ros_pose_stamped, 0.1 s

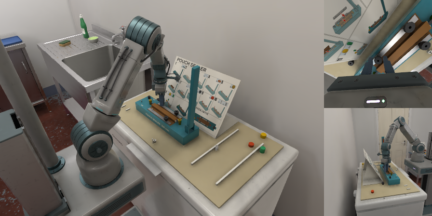R 511 202 95, 0 0 -100, -69 -72 0, 30. Base. Camera -73 -601 764, 48 66 -58, 78 -62 -6
pose: {position: {x: 0.5106, y: 0.2023, z: 0.0951}, orientation: {x: 0.928, y: -0.374, z: 0.000, w: 0.001}}
gripper: {position: 0.0305}
base: {forward: 0.0000, left: 0.0000, turn_left: 0.000}

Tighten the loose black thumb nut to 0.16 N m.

pose: {position: {x: 0.5106, y: 0.2025, z: 0.0950}, orientation: {x: 0.989, y: -0.151, z: 0.000, w: 0.001}}
